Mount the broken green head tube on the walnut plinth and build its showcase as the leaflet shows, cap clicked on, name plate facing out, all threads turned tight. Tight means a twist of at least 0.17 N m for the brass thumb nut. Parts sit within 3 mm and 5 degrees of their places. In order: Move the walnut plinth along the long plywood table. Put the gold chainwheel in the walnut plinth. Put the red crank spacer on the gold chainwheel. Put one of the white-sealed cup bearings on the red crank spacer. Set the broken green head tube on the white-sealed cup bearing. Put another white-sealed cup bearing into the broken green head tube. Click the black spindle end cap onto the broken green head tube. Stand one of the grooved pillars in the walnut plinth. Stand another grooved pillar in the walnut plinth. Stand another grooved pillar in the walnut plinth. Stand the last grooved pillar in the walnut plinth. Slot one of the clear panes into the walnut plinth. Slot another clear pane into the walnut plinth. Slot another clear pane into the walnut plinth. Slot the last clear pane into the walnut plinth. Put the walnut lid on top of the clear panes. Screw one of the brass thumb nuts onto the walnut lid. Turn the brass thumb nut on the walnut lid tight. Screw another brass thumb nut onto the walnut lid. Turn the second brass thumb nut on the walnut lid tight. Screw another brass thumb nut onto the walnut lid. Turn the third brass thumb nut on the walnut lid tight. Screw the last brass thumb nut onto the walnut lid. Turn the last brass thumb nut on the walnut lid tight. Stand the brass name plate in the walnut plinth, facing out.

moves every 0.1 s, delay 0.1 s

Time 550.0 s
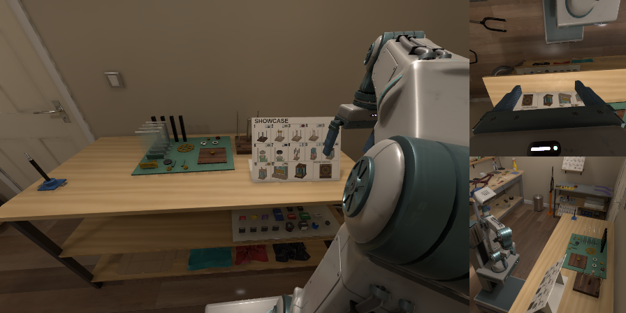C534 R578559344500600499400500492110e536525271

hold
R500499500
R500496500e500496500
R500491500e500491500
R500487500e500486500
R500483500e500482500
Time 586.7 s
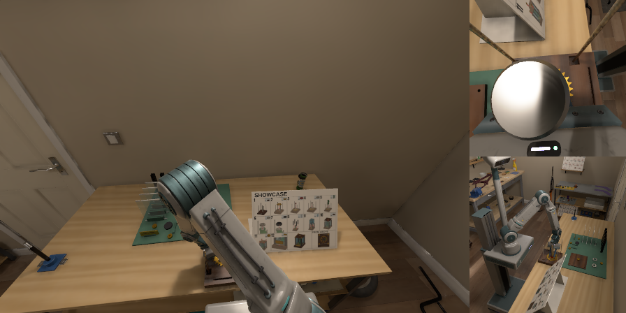C534 R487693342550586505510500401032e473560311

hold
R500500500500500500512
hold
hold
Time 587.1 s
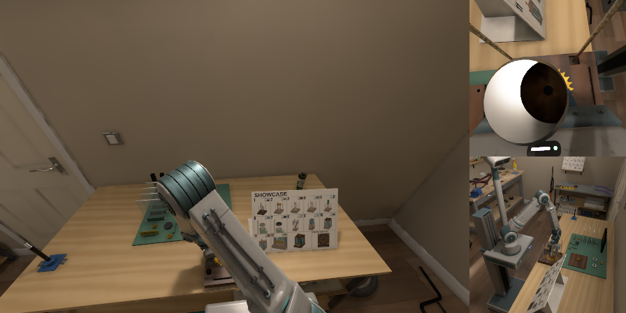C534 R487693342550586505510500401044e473560311

hold
R500493500
R500483500
R500466500
R501448500
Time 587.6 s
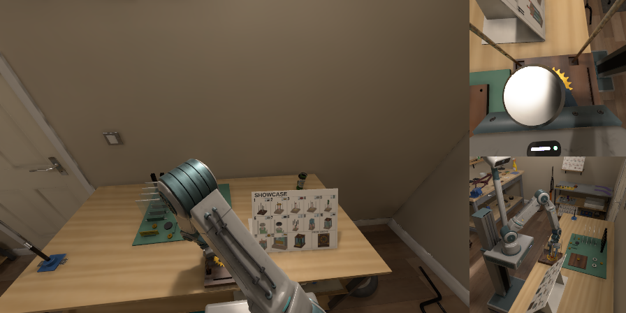C534 R487688342550586505510500401044e477554308

R501436500
R501433500
R500433500
R500433502499498499500
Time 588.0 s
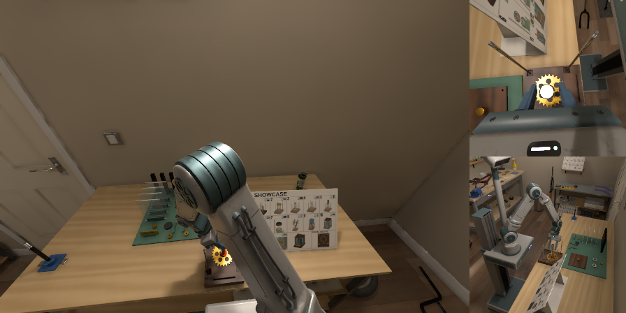C534 R487662342550587505511500401044e494538297

R500436510499495499500
R500441524500492500500
R499458541500489500503
R498483556500488499500
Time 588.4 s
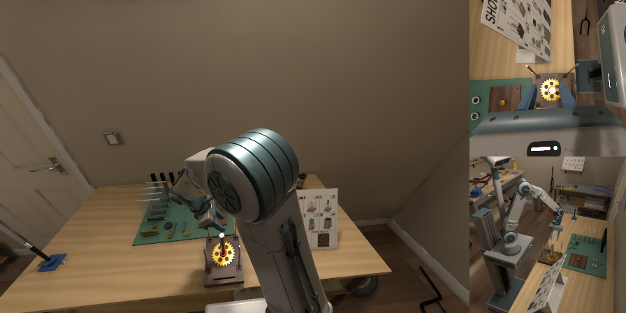C534 R487636349549587509519500402044e505532291

R495507564500488499500e480517528
R492523564500487500500
R489532560501486500500
R488537558501486500500
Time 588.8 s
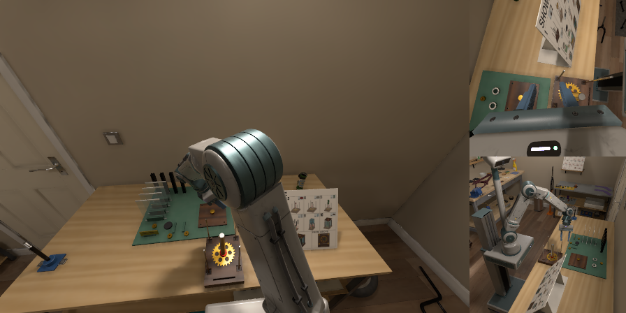C534 R485639373547587517536499407047e497540305

R486541556501486500503
R484543555501485501500
R483544553501485501500
R484544552501486501500
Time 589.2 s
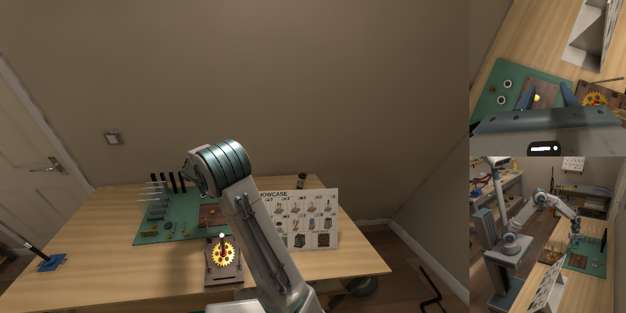C534 R480656396543587526554499416050e489555321

R484545552501486500500
R483545552501486500500
R483545552500487501500
R484545552500488501500
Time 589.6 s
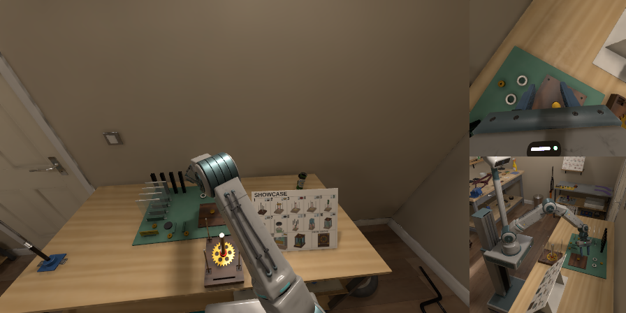C534 R473674418537586534569499427050e486575336

R486540545501490501500
R489531534501493501500
R493519521501496501500
R497511509
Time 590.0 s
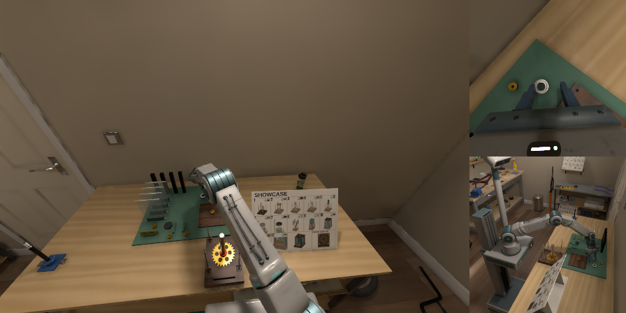C534 R469688434533587537577499436050e486594345

hold
R499501500
hold
hold
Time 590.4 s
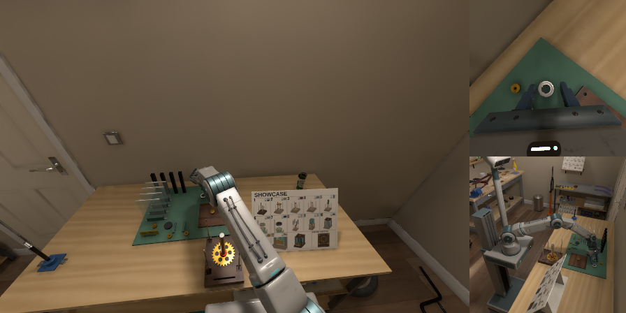C534 R468690436532587538577500436050e485595346

hold
R500516503
R499529505
R499527504
R499512501
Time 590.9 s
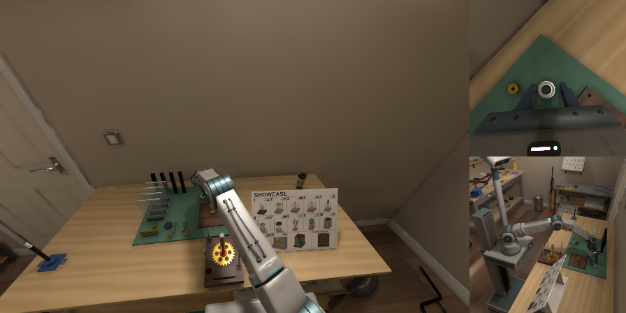C534 R468697437532587538577500436050e485602347

R500503499
hold
hold
R501499500500499500478
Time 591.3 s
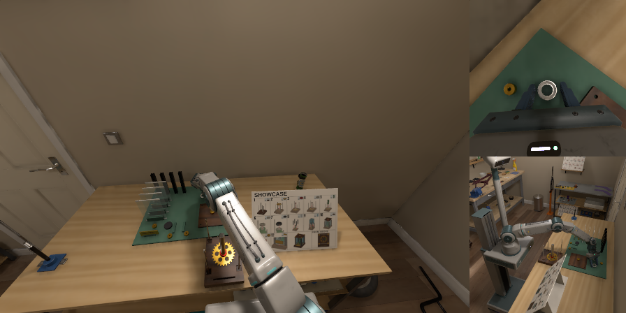C534 R468699437532587538577500436050e485603347

hold
R500500500500500500500
hold
hold
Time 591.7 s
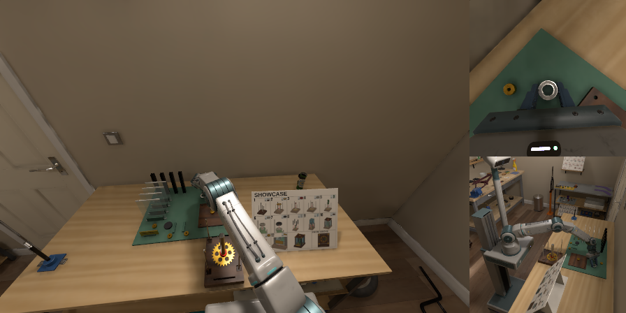C534 R468699437532587538577500437038e485603347

hold
R502485495500501500500
R503471487500503500500
R507462470500507500500
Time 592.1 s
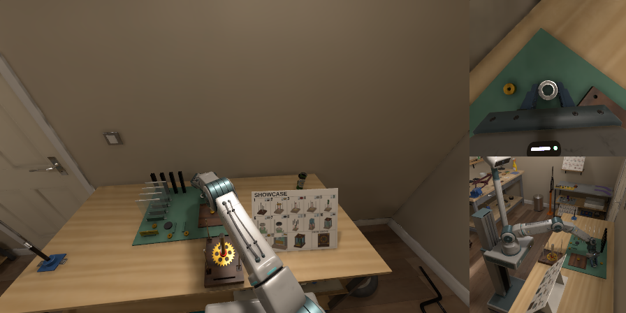C534 R468695435532587538577500436038e485596345

R511464453500511500500
R512465444500513499500
R513467440499514499500e494449465
R514469439499515499500
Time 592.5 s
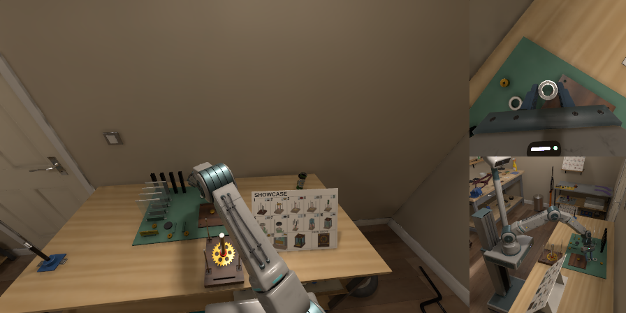C534 R472681417537586534567501425038e483573333

R514470439499516499500
R514470439499517499500
R514471439499517500500
R515471438499517500500
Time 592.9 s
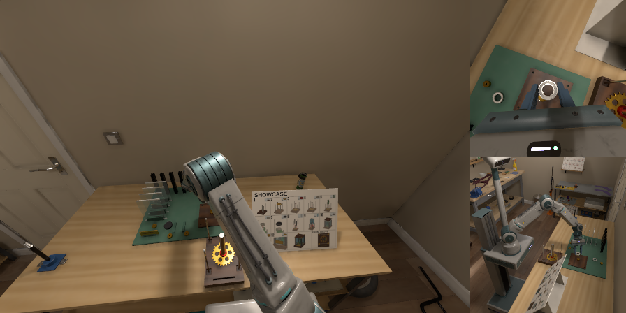C534 R477668391544587525548501412038e484556318

R514471438499516499500
R513471439499516499500
R512471439499515499500
R513470438499514500500
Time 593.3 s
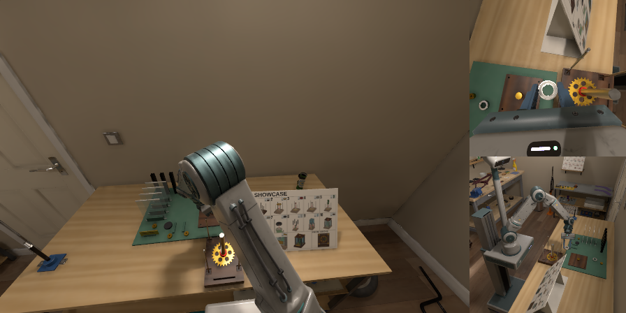C534 R483656366548587514527501404038e491542304

R512471440499513500500
R510477452499510499500
R507485467499506499500
R503493483499504499500
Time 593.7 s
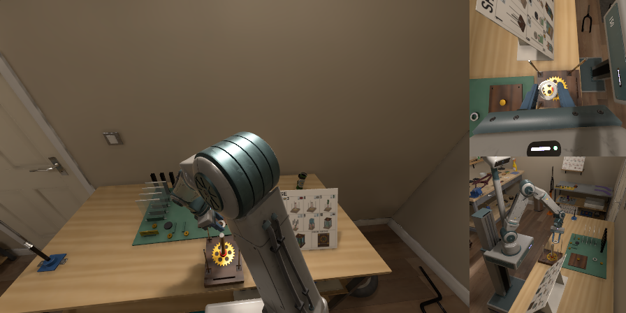C534 R487646344549587507512501401038e500534292

R501499494
hold
hold
hold
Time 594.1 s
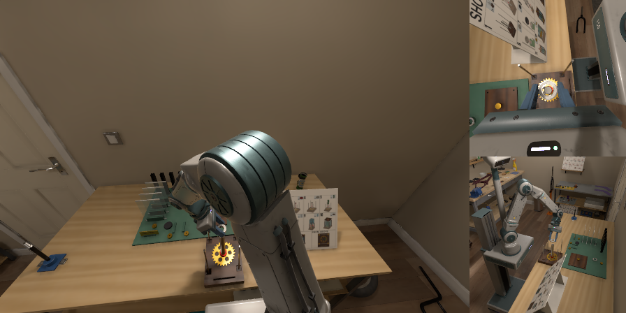C534 R487645341550586505510500400038e501534291

hold
R500514501
R499527501e482510509
R499525501
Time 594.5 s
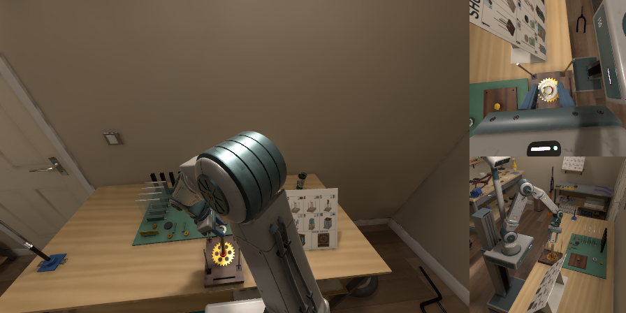C534 R487651342550586504510500400038e497536293

R499514500
R501508500
R501507500
R500505500
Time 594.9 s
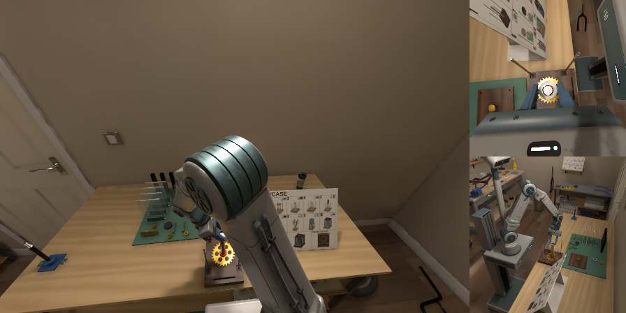C534 R487655342550586505510500400038e494537295

R500502500
hold
hold
R500520500
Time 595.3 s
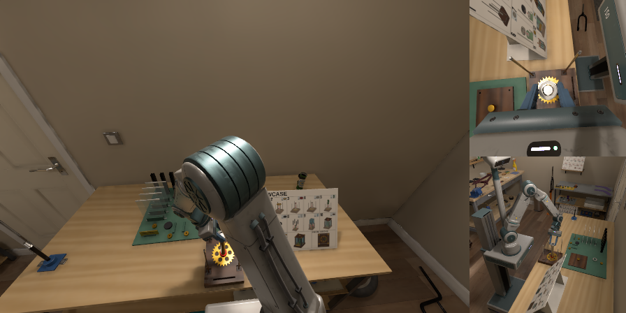C534 R487656342550586505510500400038e494538295

R500541500
R500552500
R500551500
R500550500
